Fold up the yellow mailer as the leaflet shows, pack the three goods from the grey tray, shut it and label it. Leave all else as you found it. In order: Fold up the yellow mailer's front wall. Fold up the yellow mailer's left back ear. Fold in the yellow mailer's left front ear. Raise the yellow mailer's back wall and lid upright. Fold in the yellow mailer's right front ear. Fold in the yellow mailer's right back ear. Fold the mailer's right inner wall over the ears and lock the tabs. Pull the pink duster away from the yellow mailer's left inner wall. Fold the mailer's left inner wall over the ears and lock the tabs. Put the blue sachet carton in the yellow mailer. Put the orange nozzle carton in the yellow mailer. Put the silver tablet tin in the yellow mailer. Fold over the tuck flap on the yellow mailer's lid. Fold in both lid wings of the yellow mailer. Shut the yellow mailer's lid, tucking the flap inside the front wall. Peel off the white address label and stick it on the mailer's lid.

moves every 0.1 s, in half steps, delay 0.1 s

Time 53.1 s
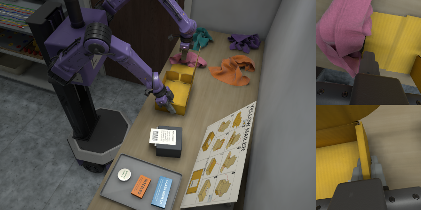C550 R524737442552585486474500403013e448624431 L540728533500600500474500403000e480630574

L501568504
L509554519
L515532534
L517516541
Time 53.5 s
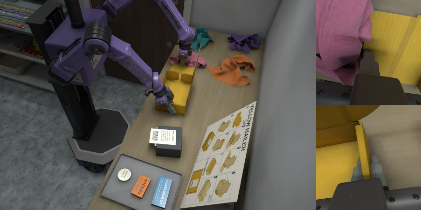C550 R524737442552585486474500403013e448623431 L540739535500600500474500403000e484635573

L519504546
L519502546
L519500546
L517502545
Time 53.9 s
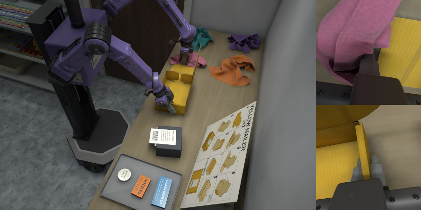C550 R524737442552585486474500403013e448624431 L542740542500600500474500403000e484636577

L517500539
L514500529
L508496502
L500492479
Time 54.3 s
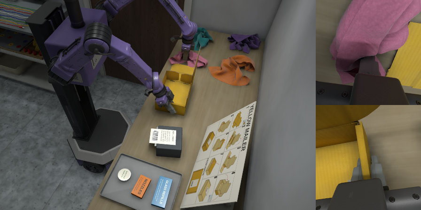C550 R524737442551585486474500403013e448624431 L545740549500600500474500403000e484637581

L496492459
L495496455e504498480
L498506458
L499514468
